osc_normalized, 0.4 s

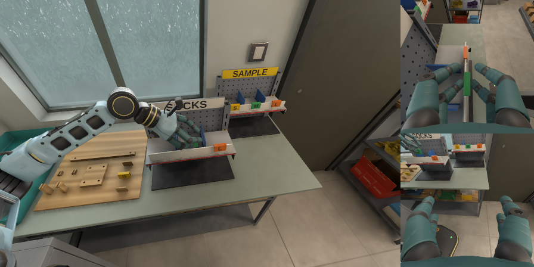R 182 -402 267, 79 39 -48, 42 -90 -5, 112, tips 19 -66 131, 19 66 131, -19 66 131, -19 -66 131. L 481 105 245, 26 -70 -67, -94 -34 -1, 25, tips 18 20 131, 19 -20 131, -19 -12 133, -19 11 133. Base. Head 11 44. Camera 133 15 611, 71 14 -69, 19 -98 0

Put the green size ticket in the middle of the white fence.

[0.000, 0.000, 0.000, 0.000, 0.000, 0.000, -1.00, 0.000, 0.000, 0.000, 0.000, 0.000, 0.000, 0.000, 0.000, 0.000, 0.000, 0.000, 0.000, 0.014, -0.004, -0.033, 0.000, 0.000, 0.000, 0.55, 0.000, 0.000, 0.000, 0.000, 0.000, 0.000, 0.000, 0.000, 0.000, 0.000, 0.000, 0.000, 0.000, 0.000, 0.000, 0.000, 0.000]
